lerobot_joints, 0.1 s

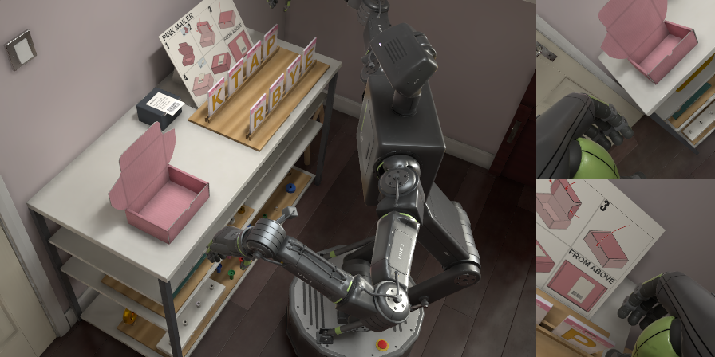R joints 52 96 -44 53 97 -63 -15, 334 -782 1015, 1 1 -100, 88 -48 0, 36, tips 15 21 124, 21 72 125, 4 72 125, -12 73 122, -27 75 109. L joints 66 78 -40 100 102 -82 -18, 441 375 1061, 0 0 -100, -76 65 0, 39, tips 15 -20 124, 21 -74 125, 4 -74 126, -12 -75 122, -27 -77 109. Torso joints 384. Base. Camera 393 1152 2221, -2 -67 -75, -100 -1 4
{"right_j1.pos": 51.6, "right_j2.pos": 96.3, "right_j3.pos": -43.5, "right_j4.pos": 52.7, "right_j5.pos": 97.4, "right_j6.pos": -62.8, "right_j7.pos": -14.6, "right_grip.pos": 37, "right_thumb_x.pos": 14.8, "right_thumb_y.pos": 21.3, "right_thumb_z.pos": 124.2, "right_index_x.pos": 21.0, "right_index_y.pos": 72.0, "right_index_z.pos": 125.4, "right_middle_x.pos": 4.1, "right_middle_y.pos": 71.8, "right_middle_z.pos": 124.9, "right_ring_x.pos": -12.4, "right_ring_y.pos": 73.0, "right_ring_z.pos": 121.8, "right_little_x.pos": -27.4, "right_little_y.pos": 74.9, "right_little_z.pos": 109.4, "left_j1.pos": 65.9, "left_j2.pos": 77.8, "left_j3.pos": -39.9, "left_j4.pos": 100.2, "left_j5.pos": 102.0, "left_j6.pos": -82.0, "left_j7.pos": -18.1, "left_grip.pos": 41, "left_thumb_x.pos": 15.3, "left_thumb_y.pos": -19.8, "left_thumb_z.pos": 124.3, "left_index_x.pos": 20.9, "left_index_y.pos": -73.9, "left_index_z.pos": 125.3, "left_middle_x.pos": 4.1, "left_middle_y.pos": -74.2, "left_middle_z.pos": 125.6, "left_ring_x.pos": -12.4, "left_ring_y.pos": -75.3, "left_ring_z.pos": 121.7, "left_little_x.pos": -27.3, "left_little_y.pos": -77.2, "left_little_z.pos": 109.2, "t1.pos": 383.6, "forward.pos": 0.0, "left.pos": 0.0, "turn_left.pos": 0.0}

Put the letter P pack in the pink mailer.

{"right_j1.pos": 51.1, "right_j2.pos": 94.5, "right_j3.pos": -44.9, "right_j4.pos": 50.8, "right_j5.pos": 98.1, "right_j6.pos": -60.8, "right_j7.pos": -15.7, "right_grip.pos": 37, "right_thumb_x.pos": 15.5, "right_thumb_y.pos": 21.3, "right_thumb_z.pos": 123.9, "right_index_x.pos": 21.0, "right_index_y.pos": 72.3, "right_index_z.pos": 126.2, "right_middle_x.pos": 4.1, "right_middle_y.pos": 72.0, "right_middle_z.pos": 124.9, "right_ring_x.pos": -12.5, "right_ring_y.pos": 73.3, "right_ring_z.pos": 121.8, "right_little_x.pos": -27.4, "right_little_y.pos": 74.4, "right_little_z.pos": 109.5, "left_j1.pos": 66.0, "left_j2.pos": 77.8, "left_j3.pos": -39.9, "left_j4.pos": 100.2, "left_j5.pos": 101.9, "left_j6.pos": -82.0, "left_j7.pos": -18.0, "left_grip.pos": 41, "left_thumb_x.pos": 15.4, "left_thumb_y.pos": -19.4, "left_thumb_z.pos": 124.3, "left_index_x.pos": 20.9, "left_index_y.pos": -73.4, "left_index_z.pos": 124.5, "left_middle_x.pos": 4.2, "left_middle_y.pos": -74.2, "left_middle_z.pos": 125.7, "left_ring_x.pos": -12.4, "left_ring_y.pos": -75.5, "left_ring_z.pos": 121.6, "left_little_x.pos": -27.3, "left_little_y.pos": -77.0, "left_little_z.pos": 109.2, "t1.pos": 383.5, "forward.pos": 0.2, "left.pos": 0.0, "turn_left.pos": 0.0}
